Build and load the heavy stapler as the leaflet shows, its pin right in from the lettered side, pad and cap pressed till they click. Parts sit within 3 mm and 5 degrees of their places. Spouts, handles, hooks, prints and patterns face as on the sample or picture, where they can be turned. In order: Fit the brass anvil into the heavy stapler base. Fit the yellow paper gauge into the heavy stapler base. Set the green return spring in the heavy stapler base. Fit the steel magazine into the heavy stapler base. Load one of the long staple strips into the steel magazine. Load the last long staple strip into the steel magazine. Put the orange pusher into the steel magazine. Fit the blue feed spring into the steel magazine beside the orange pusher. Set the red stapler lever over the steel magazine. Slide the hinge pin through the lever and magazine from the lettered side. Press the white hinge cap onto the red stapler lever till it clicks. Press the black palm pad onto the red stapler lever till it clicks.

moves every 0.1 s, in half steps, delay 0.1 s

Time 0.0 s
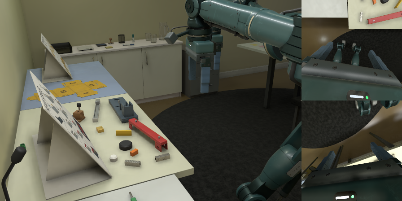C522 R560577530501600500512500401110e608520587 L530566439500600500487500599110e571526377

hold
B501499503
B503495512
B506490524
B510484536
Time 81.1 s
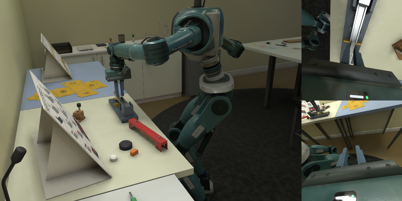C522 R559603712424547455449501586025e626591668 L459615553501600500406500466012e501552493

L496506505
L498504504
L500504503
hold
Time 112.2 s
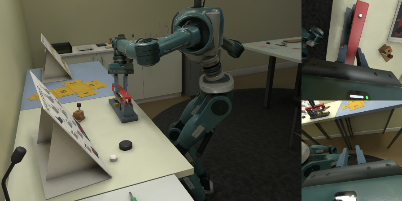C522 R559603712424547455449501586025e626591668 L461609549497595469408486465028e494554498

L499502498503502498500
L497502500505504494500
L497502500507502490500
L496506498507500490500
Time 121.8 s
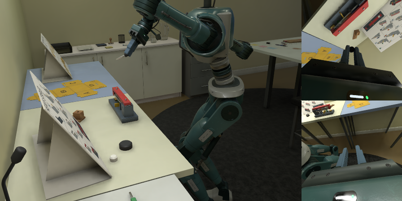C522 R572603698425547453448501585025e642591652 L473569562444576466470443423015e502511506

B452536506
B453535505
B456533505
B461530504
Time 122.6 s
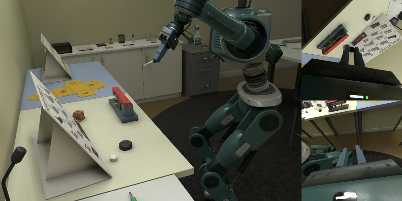C522 R599602668426547452445500584025e668591626 L504569530445576464472443422015e532511476

hold
hold
hold
hold
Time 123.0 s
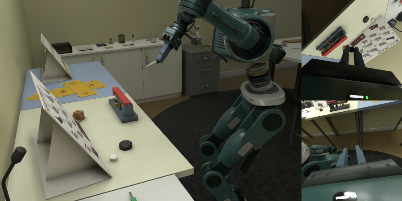C522 R600603668426547452445501584025e669591626 L505569529445576464472443423015e533511476

hold
hold
L497512502502496503500
L494526502505492506500
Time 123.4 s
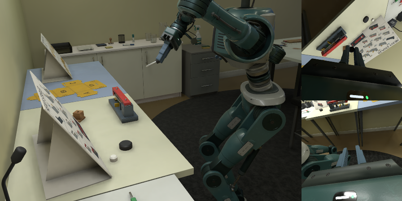C522 R600603667426547452445501584025e669591626 L505569529445575464473443422015e532511476

L488544504507488512500
L482556506509484516500
L480568507512480519500
L479574506515478519500
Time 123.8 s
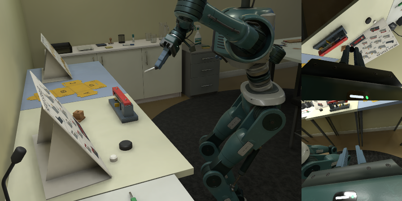C522 R600603667426547452445501584025e669591626 L502579530442572463486446417015e527517481

L479576506516478521500e467542533
L478576507514478522500
L479574509514480522500
L480574507516480521500
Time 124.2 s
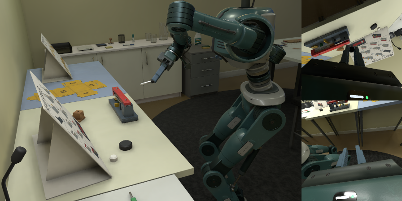C522 R600603667426547452445501584025e669591626 L497595531438567460508454411015e520527488

L480572507517480522500
L480570507516482521500
L482562506513484517500
L485552504512488516500
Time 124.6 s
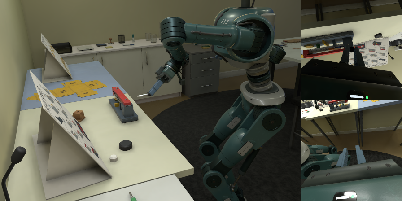C522 R600603667426547452445501584025e669591626 L493610533433562459526467409015e516539493

L490538503508492511500
L494524502505496506500e497516512
L498510501502498503500
hold
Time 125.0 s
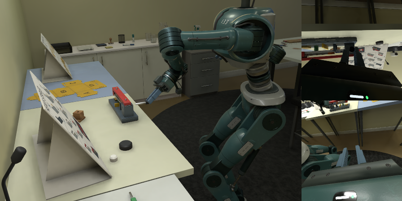C522 R600603667426547452445501584025e669591626 L491617533431559458533474409015e515544495

L500498500
hold
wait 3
L497500500
L493500498500498500500
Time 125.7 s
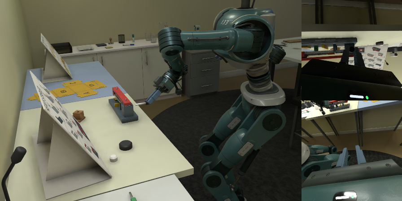C522 R600603667426547452445501584025e669591626 L491617533431559458533474409015e515544495

L489500496
L491500494499498498500
L492500496
L492500496
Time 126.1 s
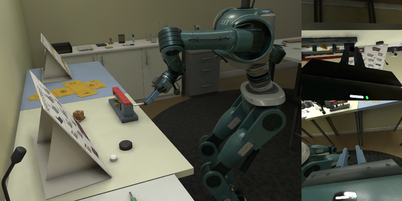C522 R600603667426547452445501584025e669591626 L489617532432560457534474410015e515544495

L489500496
L489500496
L489500496
L489500496
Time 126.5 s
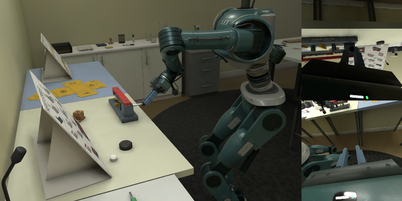C522 R600603667426547452445501584025e669591626 L487617532432560457534474410015e515543494

L489500496
L489500496
L489500496
L489500496
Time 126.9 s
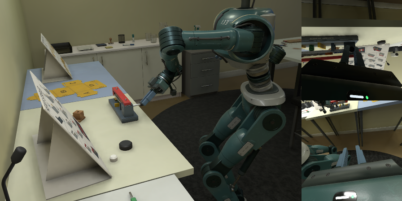C522 R600603667426547452445501584025e669591626 L484617531432560457534474410015e515543493

L489500496
L488500497
L488500497
L489500496
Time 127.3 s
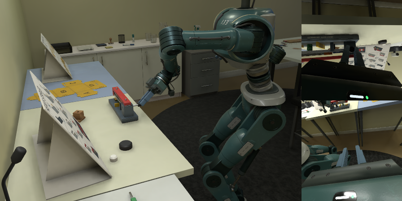C522 R600603667426547452445501584025e669591626 L482617530432560457534474410015e516543492

L489500496
L489500496
L489500496
L489500496
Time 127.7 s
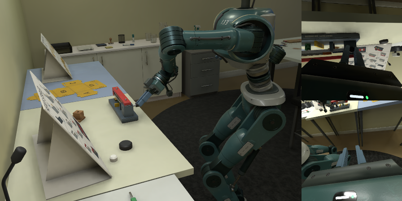C522 R600603667426547452445501584025e669591626 L480617529432560457534474410015e516543491

L489500496
L489500496
L489500496
L490500497
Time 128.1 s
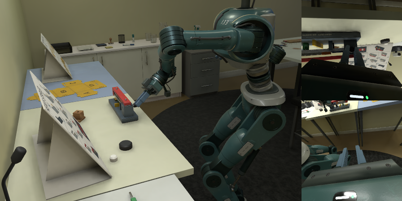C522 R600603667426547452445501584025e669591626 L477617528432560457534474410015e516542490

L492500499
L493500498
L494500499
L496500498
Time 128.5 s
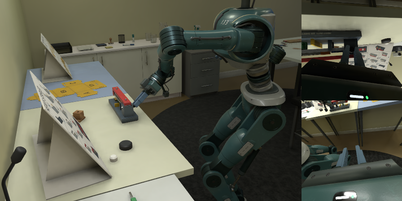C522 R600603667426547452445501584025e669591626 L476617528432560457534474410015e516542490

L496500498
L493500498
L500500500
hold
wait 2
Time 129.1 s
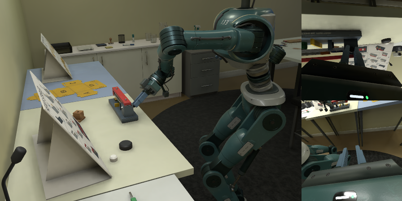C522 R600603667426547452445501584025e669591626 L476617528432560457534474410015e516542490

hold
hold
L497500500
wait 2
L497500500498500501515
hold
L497500500
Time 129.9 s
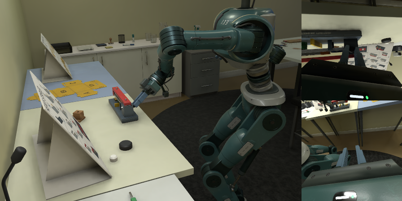C522 R600603667426547452445501584025e669591626 L476617527432559456534473410026e516543490

hold
L507498502
L522496509
L533484507504498499510
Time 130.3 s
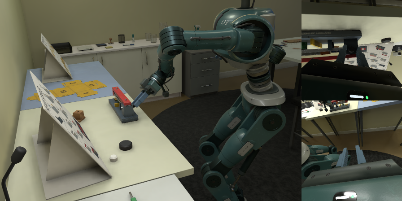C522 R600603667426547452445501584025e669591626 L477617528432559457534473410030e516542490

L539466495510494497500
L526446475516492495500
L504434456520488493500
L488432441521486491500e550456414
